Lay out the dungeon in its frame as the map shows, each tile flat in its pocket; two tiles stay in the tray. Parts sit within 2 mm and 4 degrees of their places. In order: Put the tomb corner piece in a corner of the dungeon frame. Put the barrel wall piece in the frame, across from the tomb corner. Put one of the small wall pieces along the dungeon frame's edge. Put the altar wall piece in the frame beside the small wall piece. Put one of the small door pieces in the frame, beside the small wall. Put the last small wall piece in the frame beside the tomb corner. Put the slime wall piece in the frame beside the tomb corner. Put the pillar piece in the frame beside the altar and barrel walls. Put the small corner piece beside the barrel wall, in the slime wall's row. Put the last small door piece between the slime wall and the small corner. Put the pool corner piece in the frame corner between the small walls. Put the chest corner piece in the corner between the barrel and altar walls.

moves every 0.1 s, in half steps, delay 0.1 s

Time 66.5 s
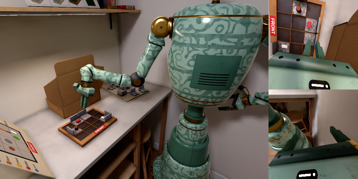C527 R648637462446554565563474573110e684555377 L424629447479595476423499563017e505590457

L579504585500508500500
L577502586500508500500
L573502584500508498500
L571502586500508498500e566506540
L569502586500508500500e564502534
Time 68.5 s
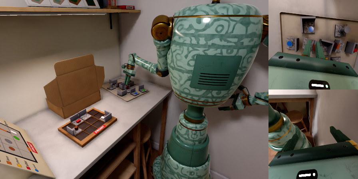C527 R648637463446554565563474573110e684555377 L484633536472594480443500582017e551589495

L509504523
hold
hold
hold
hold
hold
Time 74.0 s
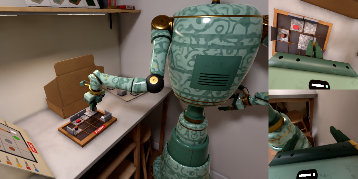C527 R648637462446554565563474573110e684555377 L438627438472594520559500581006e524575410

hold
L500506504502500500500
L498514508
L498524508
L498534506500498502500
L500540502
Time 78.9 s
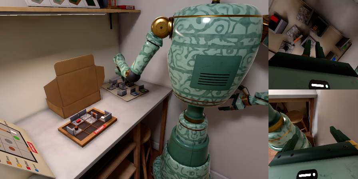C527 R648637463446554565563474573110e684555377 L482632556519594528587497451017e498585477

L506508574510530499500
L505506548508522498500
L503502526506512500500
L503500510504506500500
hold
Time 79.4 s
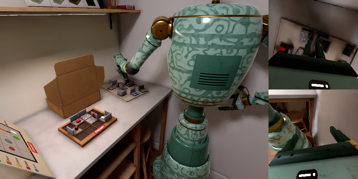C527 R648637463446554565563474573110e684555377 L483633570526592529576499435017e498582488

L500500500
hold
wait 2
L504506504502498500500
L506514508
L506524508502498500500
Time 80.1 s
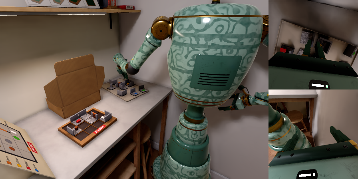C527 R648637463446554565563474573110e684555377 L483634571526592530575500434017e499582488

L504530506
L502532502500498500500
L500528500
L500518500
L500510500
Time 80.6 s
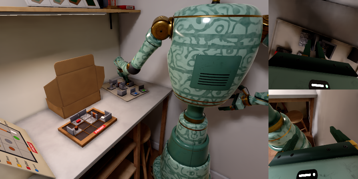C527 R648637463446554565563474573110e684555377 L484641572526592530576500435017e500582490

hold
hold
hold
L500500500500500500483
hold
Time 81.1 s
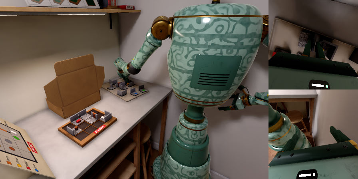C527 R648637463446554565563474573110e684555377 L484643572525592531576501435017e501582490

hold
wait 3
L500490500
L500476500
L500456500
L500440498
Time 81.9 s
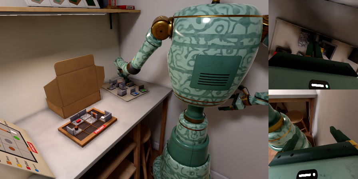C527 R648637463446554565563474573110e684555377 L484641573525592531576501435006e500582490

L499436488500494500500
L497444474500486498500e496510466
L493460448500476498500e501520440
L488478421500468498500e505524414
L485492401500462500500e512524396
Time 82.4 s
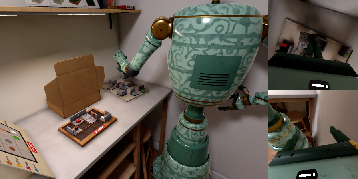C527 R648637463446554565563474573110e684555377 L483626567522592533582501443006e498584481

L484498391498462500500e520522389
L482500387498460500500e528516389
L480500387498460498500e536510394
L480500389500462498500e542504400
L478500389500462500500e545500406
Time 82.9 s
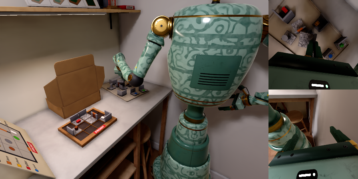C527 R648637463446554565563474573110e684555377 L478625536508592539598500478006e506589448

L474500388498460500500e549496413
L472502390498460500500e552490421
L470502390500462500500e554486427
L468500390500462500500e554484433
L466500392498460500500e549482443
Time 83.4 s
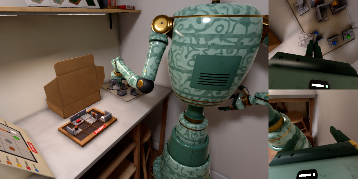C527 R648637463446554565563474573110e684555377 L471625507495592540599500513006e520587428

L466500394498460500500e545480450
L462500394498462500500e542480456
L460498396500462500500e538482462
L460500398500462500500e532482468
L458502397498462500500e526484473
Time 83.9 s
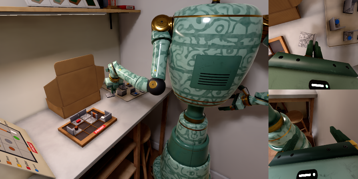C527 R648637462446554565563474573110e684555377 L462625482483592536590500544006e529582418

L458504399498462500500
L457506405500462500500
L463508416500462502500
L470508430498464502500e510500499
L481506453498474500500e506504504
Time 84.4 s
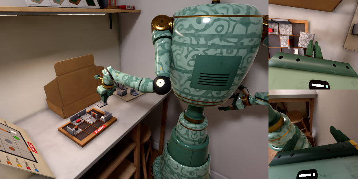C527 R648637462446554565563474573110e684555377 L452626456472592528570499572006e533578412

L487504475500484500500
L495502490500492500500
hold
hold
hold
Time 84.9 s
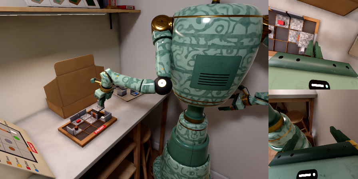C527 R648637462446554565563474573110e684555377 L449627449469592523559500581006e534579413

hold
L498504500
L496512500
L498524502e498498498
L498534502e496494492
L498538498e498498498
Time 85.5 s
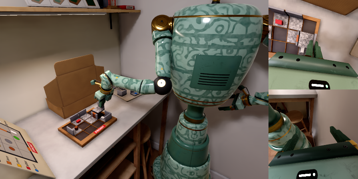C527 R648637462446554565563474573110e684555377 L448631450469592523559500581006e534579413

L500540498
L502534500
L502528502
L500518500
L500510500
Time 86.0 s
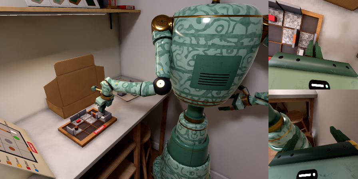C527 R648637462446554565563474573110e684555377 L448640450469592523559500581006e534580414

hold
hold
hold
L500500500502500500511
hold
hold
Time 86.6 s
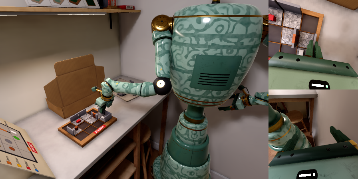C527 R648637462446554565563474573110e684555377 L448641449468592524559499581017e534580415

hold
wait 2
L500490500
L500478500
L500462500
L500450504498502498500
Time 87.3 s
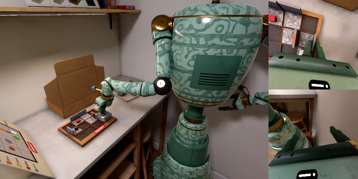C527 R648637462446554565563474573110e684555377 L448639449468592524559499581017e534580414

L503454516494512498500e485488487
L508466533492522498500
L513484553492530498500
L514496565490534497500
L518500573490536497500
